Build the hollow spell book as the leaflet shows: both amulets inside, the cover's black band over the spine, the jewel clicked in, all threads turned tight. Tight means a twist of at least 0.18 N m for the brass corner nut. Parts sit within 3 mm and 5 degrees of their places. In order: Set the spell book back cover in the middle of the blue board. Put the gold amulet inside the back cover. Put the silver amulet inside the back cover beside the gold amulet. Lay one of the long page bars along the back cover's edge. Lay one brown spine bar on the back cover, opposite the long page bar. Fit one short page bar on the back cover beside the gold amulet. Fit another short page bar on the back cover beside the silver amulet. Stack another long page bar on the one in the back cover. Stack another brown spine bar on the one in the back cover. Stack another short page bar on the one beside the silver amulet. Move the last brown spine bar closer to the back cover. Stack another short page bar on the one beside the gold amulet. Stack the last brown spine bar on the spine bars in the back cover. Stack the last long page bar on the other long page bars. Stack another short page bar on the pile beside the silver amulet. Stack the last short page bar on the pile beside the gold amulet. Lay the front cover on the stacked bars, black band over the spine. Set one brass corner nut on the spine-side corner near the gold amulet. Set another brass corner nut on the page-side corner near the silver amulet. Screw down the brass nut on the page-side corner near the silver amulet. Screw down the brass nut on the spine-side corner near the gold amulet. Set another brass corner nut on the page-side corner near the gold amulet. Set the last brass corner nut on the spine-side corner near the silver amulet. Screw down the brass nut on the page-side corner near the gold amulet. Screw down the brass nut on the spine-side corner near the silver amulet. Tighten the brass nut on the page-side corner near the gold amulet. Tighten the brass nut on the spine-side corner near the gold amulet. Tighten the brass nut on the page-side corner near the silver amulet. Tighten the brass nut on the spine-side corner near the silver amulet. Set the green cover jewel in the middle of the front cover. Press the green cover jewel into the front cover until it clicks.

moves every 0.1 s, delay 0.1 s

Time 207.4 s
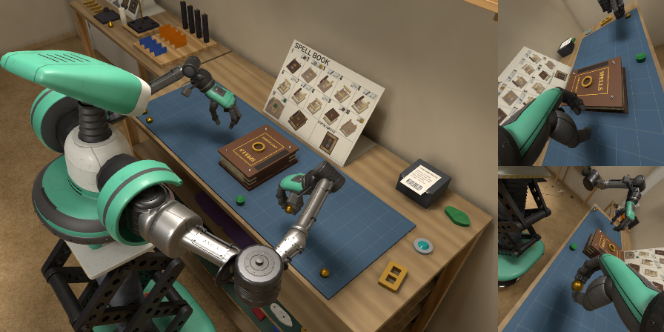C545 R533741450501600500436501577018t515529624i524563625m506562625r490543556l478542551e509692363 L483739543502600500404502528033t515476624i524428625m506429625r490459566l479461559e382731550

R470499550501499500500 L448500532499468501500m500500499
R470499550 L448501533499467501500
R471500550 L449500533500467501500
R472500549e512499540 L448500533500467501500e455487487
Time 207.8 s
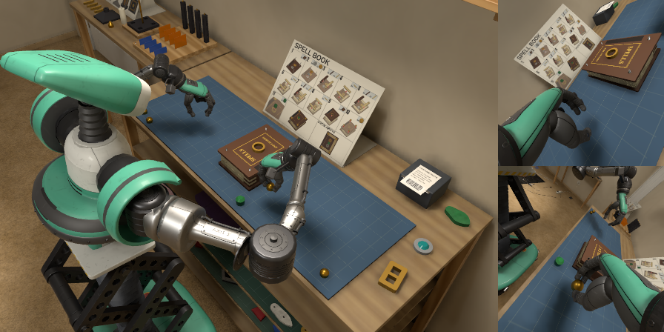C545 R521741472501600500435500576018t515530624i524563625m506562625r490543556l478542551e516692377 L461739557502600500402502480034t515478624i524429625m506429625r490459566l479461559e356727549

R473500546500500500500e510498541 L448500533500467501500e463496482
R477501539e506499535 L448501533500467501500e473506479
R483504530 L448501534500467501500
R491507517501500500500 L447501534499466501500
